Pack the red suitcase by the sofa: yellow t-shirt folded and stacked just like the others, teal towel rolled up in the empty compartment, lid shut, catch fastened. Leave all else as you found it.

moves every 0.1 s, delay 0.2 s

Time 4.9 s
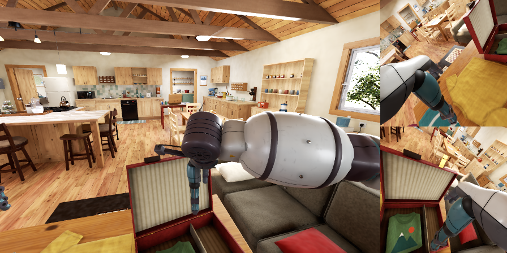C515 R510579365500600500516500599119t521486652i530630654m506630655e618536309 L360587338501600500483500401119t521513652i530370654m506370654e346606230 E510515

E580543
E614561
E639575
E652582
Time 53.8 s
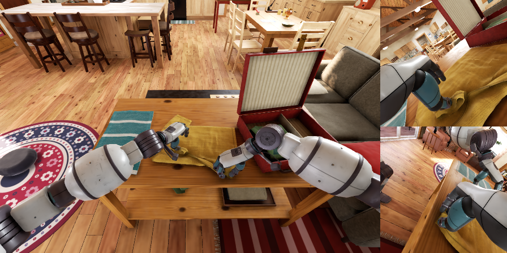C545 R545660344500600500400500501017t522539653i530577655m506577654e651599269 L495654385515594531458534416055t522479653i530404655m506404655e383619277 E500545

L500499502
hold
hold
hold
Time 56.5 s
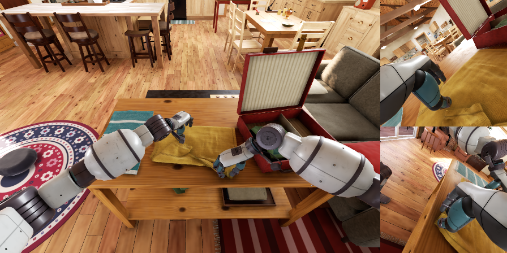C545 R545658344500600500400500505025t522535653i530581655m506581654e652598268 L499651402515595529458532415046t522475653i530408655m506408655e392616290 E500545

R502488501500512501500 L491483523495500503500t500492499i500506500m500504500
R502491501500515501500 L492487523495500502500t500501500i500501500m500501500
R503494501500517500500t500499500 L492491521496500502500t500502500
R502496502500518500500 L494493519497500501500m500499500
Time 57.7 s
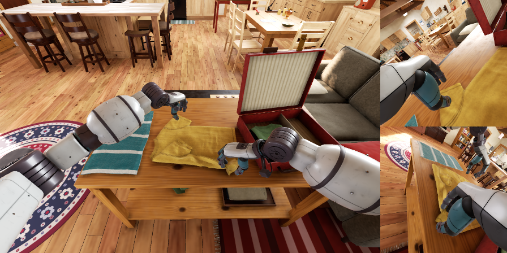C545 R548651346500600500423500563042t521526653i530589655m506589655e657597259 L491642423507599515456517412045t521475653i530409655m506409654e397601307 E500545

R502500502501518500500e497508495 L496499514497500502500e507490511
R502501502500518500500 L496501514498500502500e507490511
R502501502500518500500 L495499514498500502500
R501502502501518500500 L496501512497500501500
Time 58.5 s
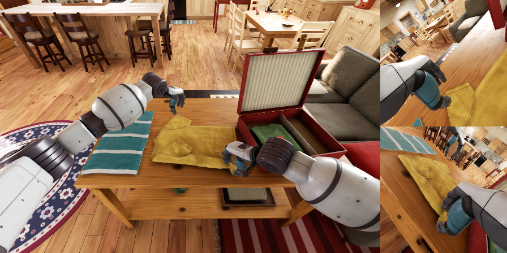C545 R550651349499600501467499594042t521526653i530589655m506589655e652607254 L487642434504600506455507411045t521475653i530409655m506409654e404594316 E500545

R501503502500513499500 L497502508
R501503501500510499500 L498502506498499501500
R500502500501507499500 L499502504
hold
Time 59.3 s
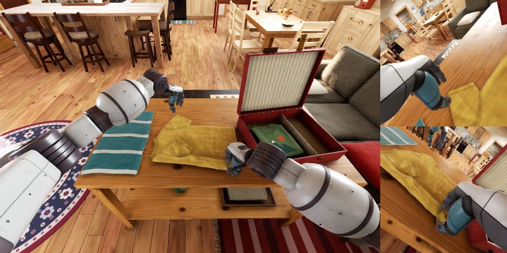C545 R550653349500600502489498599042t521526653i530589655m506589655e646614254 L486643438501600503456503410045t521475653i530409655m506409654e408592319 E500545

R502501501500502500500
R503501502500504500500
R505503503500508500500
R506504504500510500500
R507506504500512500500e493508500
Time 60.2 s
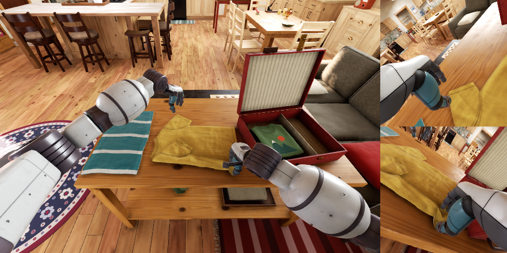C545 R554656351500600501512499599042t521526653i530589655m506589655e642619254 L486643438501600503456503410045t521475653i530409655m506409654e408592319 E500545

R501510501500503500500
R501508501501502500500
R500505500
hold
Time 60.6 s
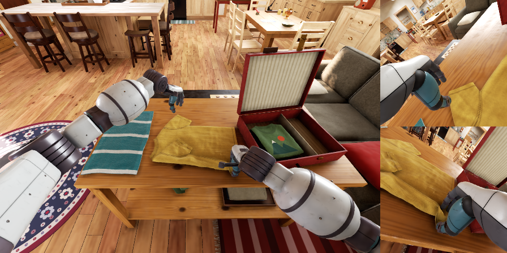C545 R554660352500600502518498598042t521526653i530589655m506589655e640622253 L486643438501600503456503410045t521475653i530409655m506409654e408592319 E500545

R500501500
R500501500
L500500501
hold
Rt500504500i500497500m500497500
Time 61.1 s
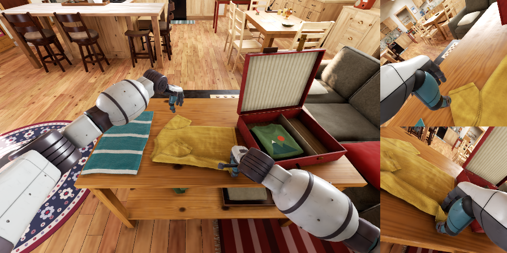C545 R554661352500600502518498598042t521526653i530589655m506589654e640622252 L486643438501600503456503410045t521475653i530409655m506409654e408592319 E500545

R500501501t500506500i500495500m500495500
R500501502
R501501503t500505500i500495500m500495500
R501501503t500505500i500495500m500495500 L500500500
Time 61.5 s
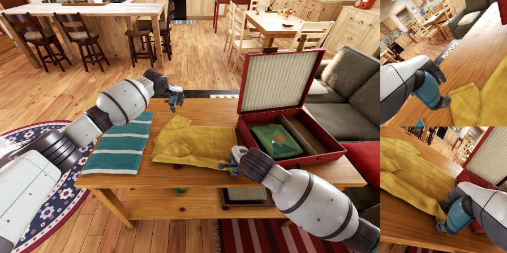C545 R554661352500600502518498598036t521530653i530586655m506586654e640622252 L486643438501600503456503410045t521475653i530409655m506409654e409592319 E500545

R501501503t500505500i500495500m500495500
R501501503t500505500i500495500m500495500
R501501503t500505500i500495500m500495500
R501501503t500505500i500494500m500495500
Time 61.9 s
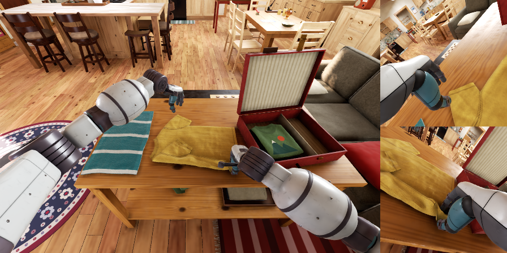C545 R555661353500600502518498598024t522535654i530580655m506579654e639622253 L486643438501600503456503410045t521475653i530409655m506409654e408592319 E500545

R500501503t500506500i500494500m500495500
R500501503t500506500i500494500m500495500
R500501503t500506500i500494500m500495500
R501501503t500506500i500494500m500495500
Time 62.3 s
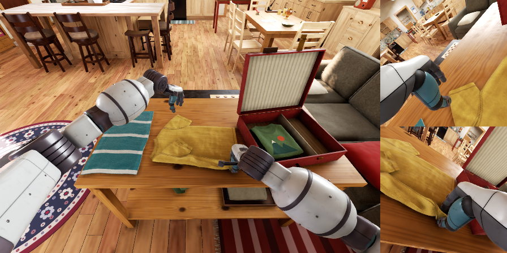C545 R555661354500600502518498598012t522541654i530573655m506573655e639622253 L486643438501600503456503410045t521475653i530409655m506409654e408592319 E500545

Rt500506500i500493500m500495500
R501501502t500506500i500493500m500495500
R500501502t500507499i500492499m500495500
R500501502m500494500
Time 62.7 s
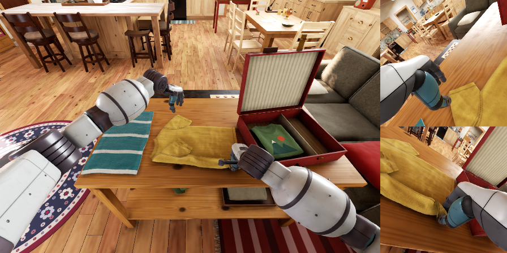C545 R555661355500600502518498598001t522546654i530567656m506568655e639622254 L486643438501600503456503410045t521475653i530409655m506409654e408592319 E500545

Rt500504498i499495498m500494499
Rt500513496i499491497m500497498
Rt502527491i498483493m500494496
Rt504540484i498476489m501491494
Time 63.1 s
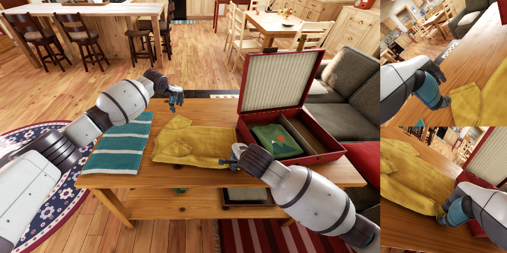C545 R555661356500600502518498598000t521544655i530564655m506564655e639622254 L486643438501600503456503410045t521475653i530409655m506409654e408592319 E500545

Rt505542482i499473488m501489494
Ri499472487
hold
hold
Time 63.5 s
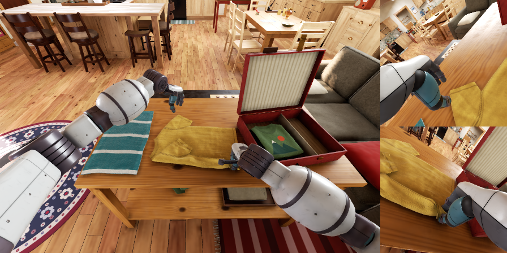C545 R555661356500600502518498598000t521547654i530565655m506563654e639622254 L486643438501600503456503410045t521475653i530409655m506409654e408592319 E500545

hold
R500499501498500500500
R500496501497499500500
R501493502496499501500
R502491503495498501500
R502490504493498501500
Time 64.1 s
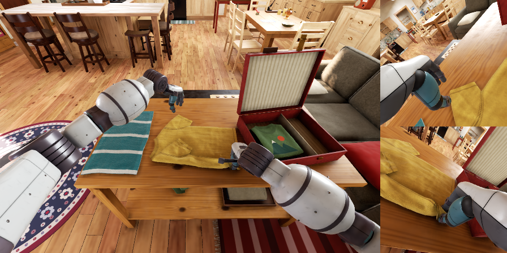C545 R555660356500600500518500598000t521547654i531565656m506563654e639622256 L486643438501600503456503410045t521475653i530409655m506409654e408592319 E500545

R501489505491497501500
R502490506490497502500
R502491508490496502500
R503494509490496501500
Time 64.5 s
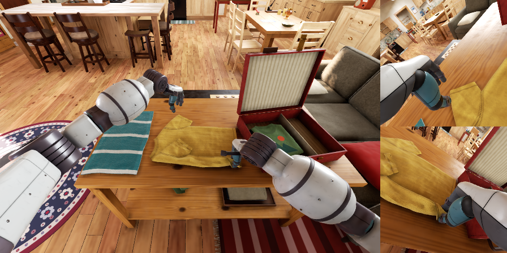C545 R555656357499599489514511598000t521548654i531565656m506563654e638619262 L486643438501600503456503410045t521475653i530409655m506409654e408592319 E500545

R503496509490496501500
R503497510490496501500e496493520
R503498510490496501500
R503499511490496501500
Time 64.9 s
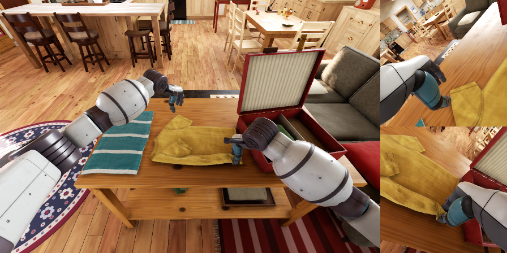C545 R556653359498597476508524597000t521548654i531565656m506563654e637617269 L486643438501600503456503410045t521475653i530409655m506409654e408592319 E500545

R503500511490496500500
R502501510490496500500
R502503509491496500500
R502503509492497500500
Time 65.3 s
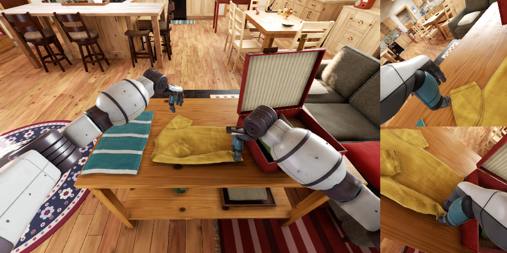C545 R558653363499593462503538593000t521548654i531565656m506563654e633615276 L486643438501600503456503410045t521475653i530409655m506409654e408592319 E500545

R502504508493498500500
R502503506495498500500
R501503503496498500500
hold
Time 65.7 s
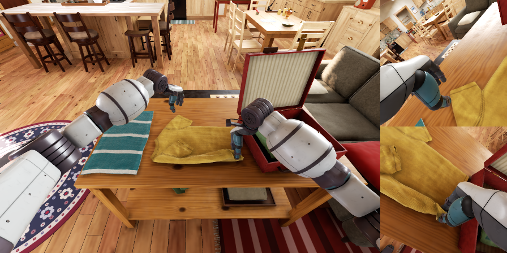C545 R558654366501588452499548588000t521548654i531565656m506563654e630614281 L486643438501600503456503410045t521475653i530409655m506409654e408592319 E500545

R500500501
hold
hold
hold
R499500498
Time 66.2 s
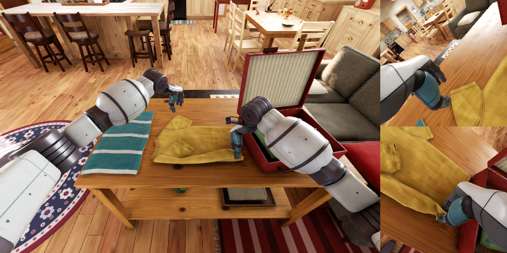C545 R559654366501587450498550587000t521548654i531565656m506563654e629614282 L486643438501600503456503410045t521475653i530409655m506409654e408592319 E500545

R499500497
R498500495501500500500
R498501494
R497501492501500500500
R497500492501500500500
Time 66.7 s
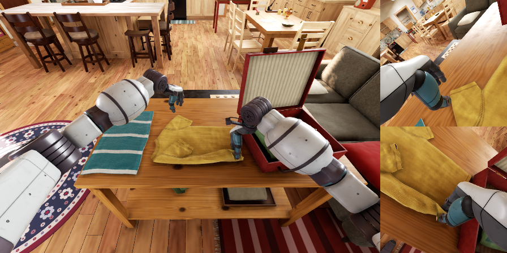C545 R558654365501587451498549587000t521548654i531565656m506563654e630615281 L486643438501600503456503410045t521475653i530409655m506409654e408592319 E500545

R496500492
R497501492501500500500
R497501492
R498500493
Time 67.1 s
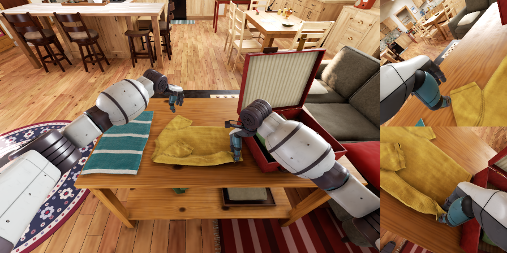C545 R557654362501588452498548588000t521548654i531565656m506563654e631615279 L486643438502600503456503410045t521475653i530409655m506409654e408592319 E500545

R498500495
R498500497
hold
R500500500501500500500
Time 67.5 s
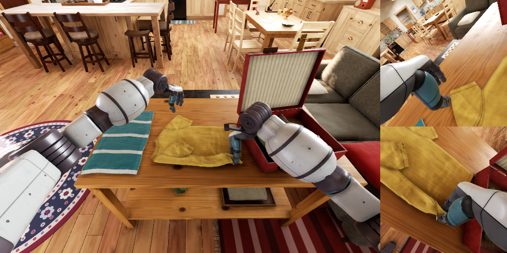C545 R556655360501588453498547588000t521548654i531565656m506563654e631616278 L486643438501600503456503410045t521475653i530409655m506409654e408592319 E500545

hold
hold
hold
R500500500t504534485i498477490m500493496
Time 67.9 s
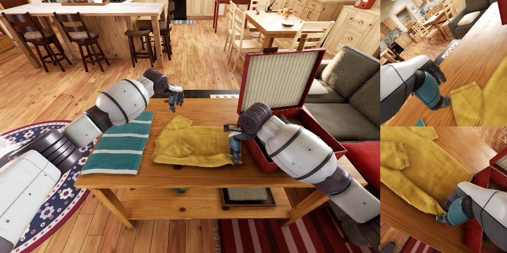C545 R556655359501588453498547588000t521548654i531565656m506563654e632616278 L486643438501600503456503410045t521475653i530409655m506409654e408592319 E500545

R500499500501500500500t502514493i499494496m500505498
R500498500t501490499i500514501m500514500
R500498500501500500500t501480500i500516499m500520501
R500498500501500500500t501477500i500522499m500520501
R500498500502500500500t500486500i500514499m500512501
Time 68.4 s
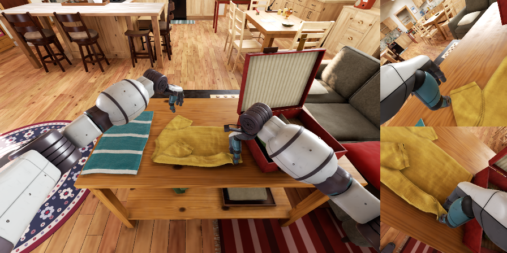C545 R556654359501589454498546589000t521548653i530568655m506569653e632616277 L486643438501600503456503410045t521475653i530409655m506409654e408592319 E500545

R500498500t500496500i500507500
R500498500502500500500t500501500m500500501
R499498500i500499500m500499500
R499498500
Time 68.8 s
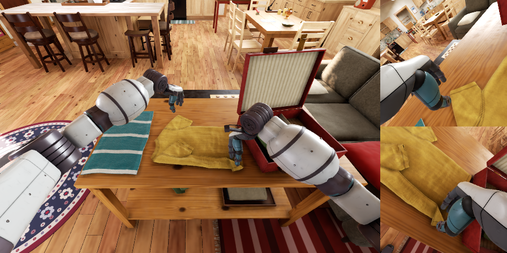C545 R556653360501590456498544590039t522528653i530588655m506588655e633616277 L486643438501600503456503410045t521475653i530409655m506409654e408592319 E500545

R500498500501500501500
R500498500502500501500
hold
R500498500501500500500
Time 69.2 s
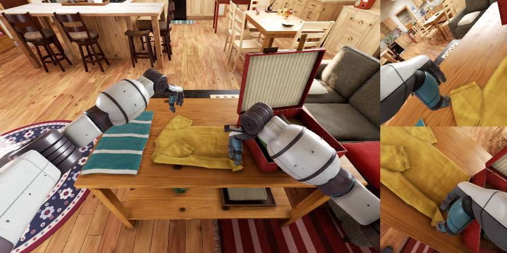C545 R556653360501591458498542591037t522529653i530587655m506587655e633616276 L486643438501600503456503410045t521475653i530409655m506409654e408592319 E500545

hold
hold
hold
R499499499503500500500t500498500i500502500m500502500
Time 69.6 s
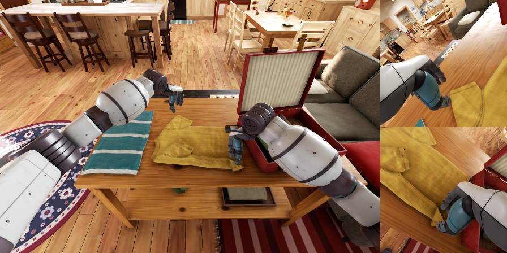C545 R556652360501591459497541591037t522529653i530587655m506587655e633616276 L486643438501600503456503410045t521475653i530409655m506409654e408592319 E500545

R498497497506499500500t500494500i500505500m500506500
R497495494510498500500t500491500i500509500m500509500
R497495492513498501500i500507500
R496496491515498501500
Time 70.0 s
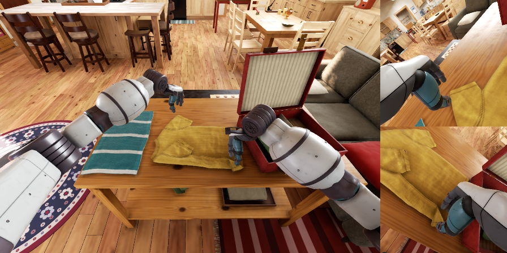C545 R555651359501593464497536593044t521526653i530590655m506590655e634616274 L486643438502600503456503410045t521475653i530409655m506409654e408592319 E500545

R496496490516497501500
R495497490517497501500e517497472
R495499489518497501500
R495501488518496502500
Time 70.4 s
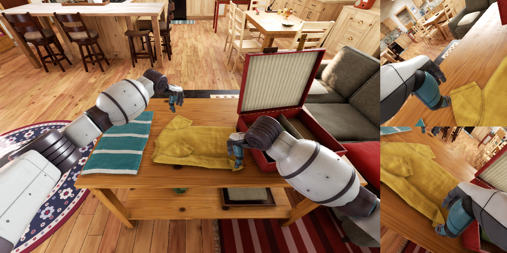C545 R553650356501599487493513599055t521520653i530596655m506596655e641615263 L486643438502600503456503410045t521475653i530409655m506409654e408592319 E500545

R496502487517496502500
R496504487517497502500
R496505487517497503500
R496508489517497503500
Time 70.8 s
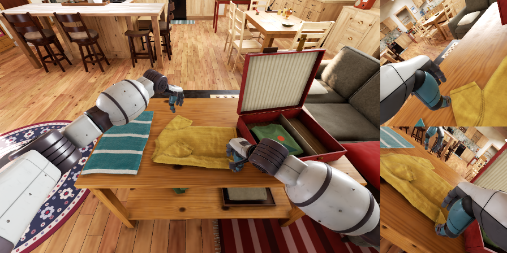C545 R552650353499600509488491599055t521520653i530596655m506596655e646615254 L486643438502600503456503410045t521475653i530409655m506409654e408592319 E500545

R498509491517496502500
R499512495516496502500
R500513498513497502500e502504472
R500512500510498502500
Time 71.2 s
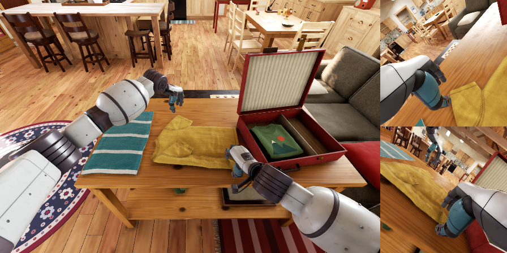C545 R550653350494594534484466593055t521520653i530596655m506596655e649617236 L486643438502600503456503410045t521475653i530409655m506409654e408592319 E500545

R500510501506498501500
R500506501503499501500
hold
hold
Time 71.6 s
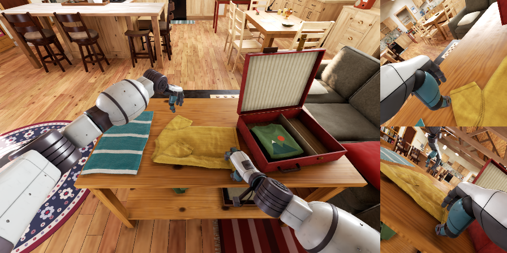C545 R550657351492590542482457588055t521520653i530596655m506596655e649618230 L486643438501600503456503410045t521475653i530409655m506409654e408592319 E500545

hold
R500500502
R501499503
R502499506
R503498508
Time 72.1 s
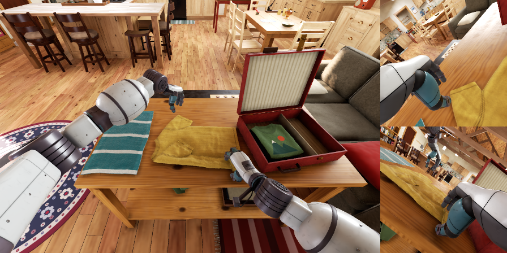C545 R550657351491590543483457588055t521520653i530596655m506596655e648618230 L486643438501600503456503410045t521475653i530409655m506409654e408592319 E500545

R503498509
R503497509
R504496509
R504495509
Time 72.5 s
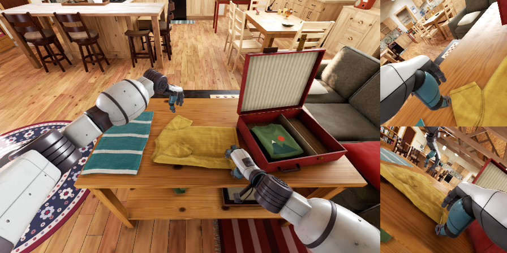C545 R551656355491590542483457588055t521520653i530596655m506596655e649618232 L486643438501600503456503410045t521475653i530409655m506409654e408592319 E500545

R504495508
R503494508
R504495509
R504496510
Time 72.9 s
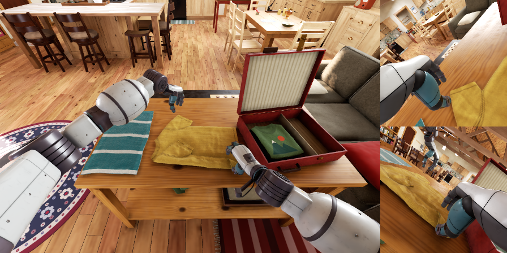C545 R553654358491590543482457588055t521520653i530596655m506596655e649617234 L486643438501600503456503410045t521475653i530409655m506409654e408592319 E500545

R505498510
R504499510
R504499510e502496507
R504499510
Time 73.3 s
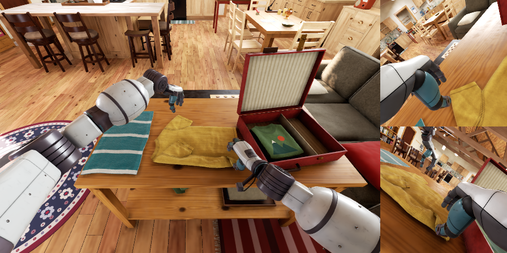C545 R554653362491590542483457588055t521520653i530596655m506596655e650616237 L486643438501600503456503410045t521475653i530409655m506409654e408592319 E500545

R505499510
R505500509
R504499509
R503499507
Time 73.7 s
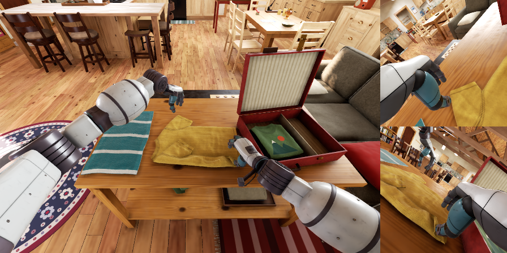C545 R556653366491590542482457588055t521520653i530596655m506596655e650615240 L486643438501600503456503410045t521475653i530409655m506409654e408592319 E500545

R502500505
R502500503
hold
R501500501
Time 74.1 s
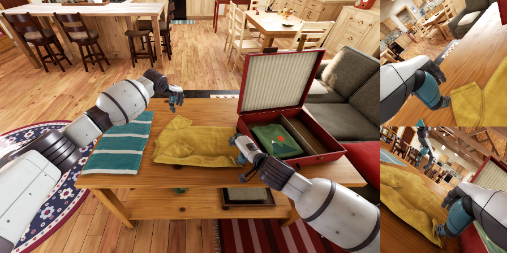C545 R557652368491590542482457588055t521520653i530596655m506596655e650614241 L486643438501600503456503410045t521475653i530409655m506409654e408592319 E500545

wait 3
R500500501
R501501503
R502501506500499500500
R503501508
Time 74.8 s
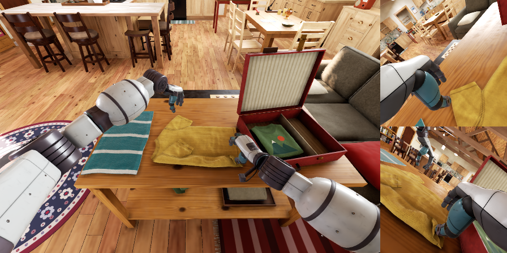C545 R558652369491590543482457588055t521520653i530596655m506596655e650614241 L486643438501600503456503410045t521475653i530409655m506409654e408592319 E500545

R504500509501498500500
R505501510
R505501510500499500500
R504500511500499500500
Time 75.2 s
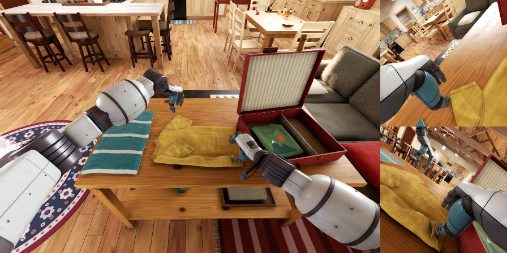C545 R559653372491590543481456588055t521520653i530596655m506596655e650613243 L486643438501600503456503410045t521475653i530409655m506409654e408592319 E500545

R504500511500498500500
R504500511
R503500510
R503500511500499500500
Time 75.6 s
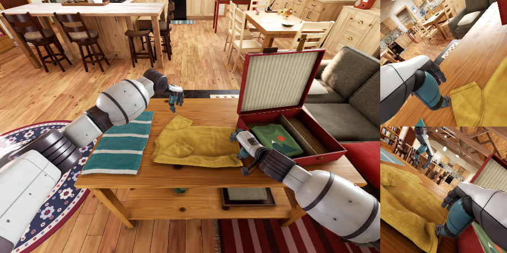C545 R560653376490590543479456587055t521520653i530596655m506596655e651612246 L486643438501600503456503410045t521475653i530409655m506409654e408592319 E500545

R503500511
R503500511500499500500
R503500510500499500500
R503500510500499500500
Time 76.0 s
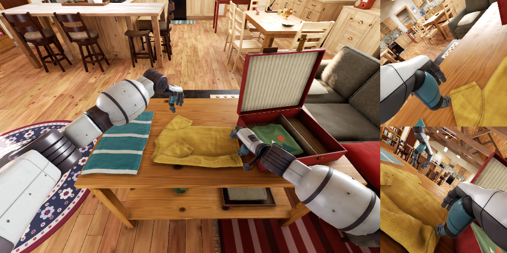C545 R561653381489590542478456587055t521520653i530596655m506596655e650611249 L486643438501600503456503410045t521475653i530409655m506409654e408592319 E500545

R503500509500499500500
R502500509e502495508
R501500507500499500500e502496506
R501500504e501498504
